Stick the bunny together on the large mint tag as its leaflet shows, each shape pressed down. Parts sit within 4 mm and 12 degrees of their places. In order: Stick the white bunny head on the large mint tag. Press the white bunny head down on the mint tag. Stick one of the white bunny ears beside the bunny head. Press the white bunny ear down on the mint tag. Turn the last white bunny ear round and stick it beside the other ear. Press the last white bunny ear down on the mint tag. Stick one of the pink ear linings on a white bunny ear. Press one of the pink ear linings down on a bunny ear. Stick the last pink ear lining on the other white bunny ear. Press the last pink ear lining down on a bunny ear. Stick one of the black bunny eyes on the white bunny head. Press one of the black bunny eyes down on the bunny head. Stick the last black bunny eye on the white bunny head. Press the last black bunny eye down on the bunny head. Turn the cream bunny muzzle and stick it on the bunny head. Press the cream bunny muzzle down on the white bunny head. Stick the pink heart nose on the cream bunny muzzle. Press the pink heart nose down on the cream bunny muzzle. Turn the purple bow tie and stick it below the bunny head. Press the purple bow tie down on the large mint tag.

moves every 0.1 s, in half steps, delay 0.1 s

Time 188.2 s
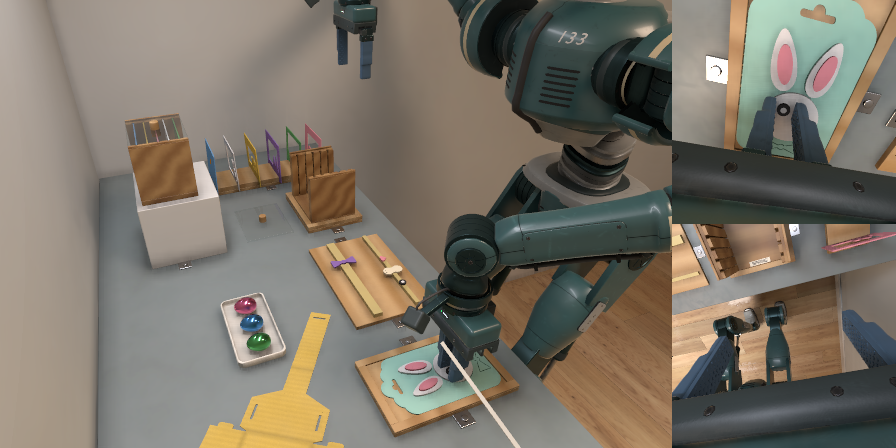C532 R510567518500600500461499592110e542506586 L544638378500600500461500592018e614557366

hold
hold
hold
L500500500500500500489
hold
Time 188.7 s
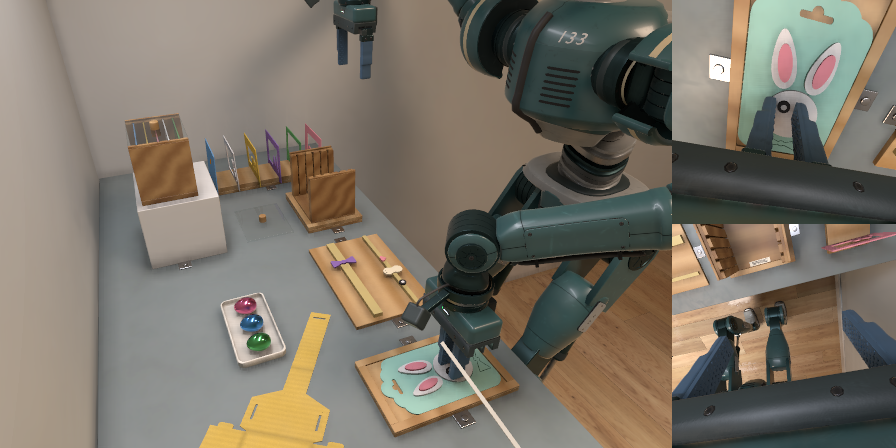C532 R510567518500600500461500592110e542506586 L544636378500600500461500592018e614557365

hold
hold
L500504500
L500508500
L502510499
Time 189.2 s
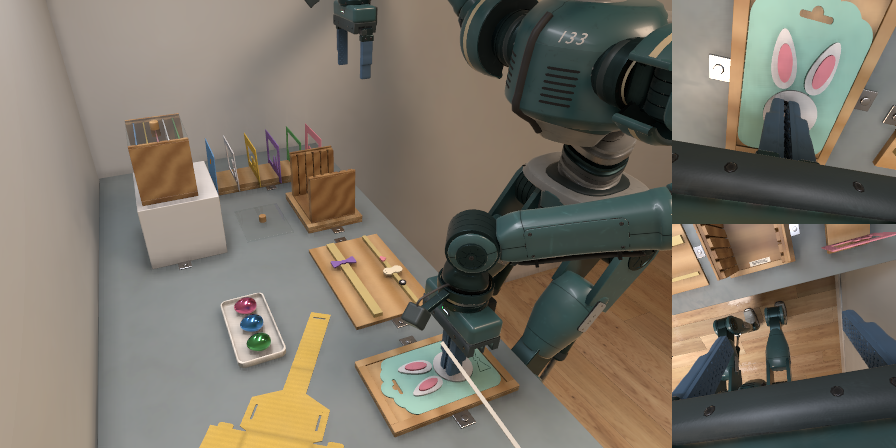C532 R510567518500600500461500592110e542506586 L544637378500600500461500592004e614557365

L502510499
hold
hold
L502502499
L502488499
